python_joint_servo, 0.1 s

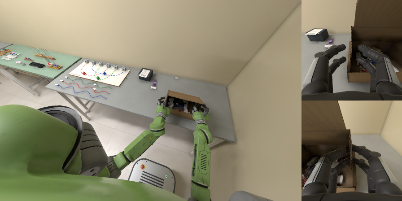R joints -3 -25 23 104 4 -29 101, 590 -181 121, 97 2 -22, 2 -100 0, 0, tips 18 -8 145, 18 6 146, -18 6 144, -18 -7 146. L joints -32 -27 29 101 -40 -47 153, 555 54 126, 97 0 -23, -1 -100 -2, 30, tips 18 23 147, 18 -23 147, -18 -23 147, -18 23 147. Torso joints 683. Base. Head 19 53. Camera 101 23 721, 57 19 -80, 32 -95 0
right.servo_j([-0.046, -0.436, 0.399, 1.824, 0.065, -0.513, 1.762])
right.gripper.move(0.000)
right.move_thumb(0.018, -0.008, 0.145)
right.move_index(0.018, 0.006, 0.146)
right.move_middle(-0.018, 0.006, 0.144)
right.move_ring(-0.018, -0.007, 0.146)
left.servo_j([-0.557, -0.474, 0.504, 1.761, -0.690, -0.825, 2.678])
left.gripper.move(0.030)
left.move_thumb(0.018, 0.023, 0.147)
left.move_index(0.018, -0.023, 0.147)
left.move_middle(-0.018, -0.023, 0.147)
left.move_ring(-0.018, 0.023, 0.147)
torso.move(0.683)
base.move(0.000, 0.000, 0.000)
head.move(0.324, 0.929)

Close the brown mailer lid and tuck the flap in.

right.servo_j([-0.045, -0.434, 0.397, 1.821, 0.064, -0.510, 1.756])
right.move_thumb(0.018, 0.005, 0.138)
right.move_index(0.018, -0.015, 0.134)
right.move_middle(-0.018, -0.012, 0.135)
right.move_ring(-0.018, 0.015, 0.134)
left.servo_j([-0.600, -0.540, 0.510, 1.833, -0.704, -0.864, 2.705])
